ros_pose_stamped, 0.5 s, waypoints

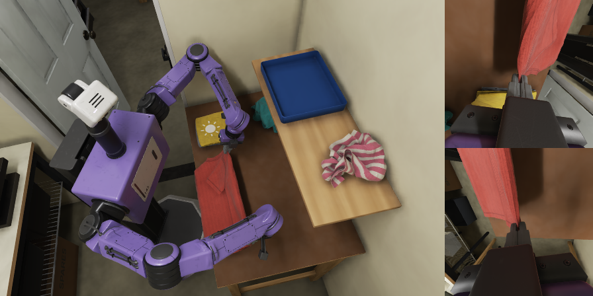R 522 -128 118, -25 -11 -96, 87 41 -27, 4. L 354 233 117, -24 -11 -96, -88 -40 27, 5. Base. Camera 576 -401 1223, -19 49 -85, 97 22 -8
right_pose: {position: {x: 0.5217, y: -0.1280, z: 0.1178}, orientation: {x: -0.531, y: -0.836, z: 0.112, w: 0.076}}
right_gripper: {position: 0.0045}
left_pose: {position: {x: 0.3542, y: 0.2327, z: 0.1173}, orientation: {x: 0.834, y: -0.535, z: -0.072, w: 0.113}}
left_gripper: {position: 0.0046}
base: {forward: 0.0000, left: 0.0000, turn_left: 0.000}

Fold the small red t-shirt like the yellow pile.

right_pose: {position: {x: 0.5780, y: -0.1044, z: 0.0748}, orientation: {x: -0.534, y: -0.842, z: 0.065, w: 0.042}}
right_gripper: {position: 0.0066}
left_pose: {position: {x: 0.4100, y: 0.2565, z: 0.0740}, orientation: {x: 0.840, y: -0.537, z: -0.041, w: 0.063}}
left_gripper: {position: 0.0066}
base: {forward: -0.0002, left: 0.0000, turn_left: 0.000}
